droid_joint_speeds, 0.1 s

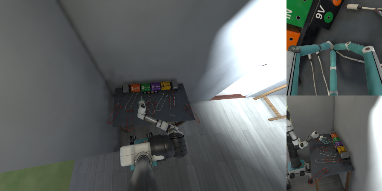R joints 16 20 -57 95 -23 -66 -108, 610 -76 28, 76 -8 -65, -64 7 -76, 8, tips 0 -17 200, 7 1 196, -7 1 196. Torso joints 482. Base. Camera 40 -16 1188, 47 -7 -88, -15 -99 0

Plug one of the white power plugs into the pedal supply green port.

[-0.04, 0.53, 0.09, 0.26, 0.31, 0.39, -0.18, 0.97, 0.000, 0.000, 0.000, 0.000, 0.000, 0.000, 0.000, 0.000, 0.000, 0.000, 0.000, 0.000, 0.00]
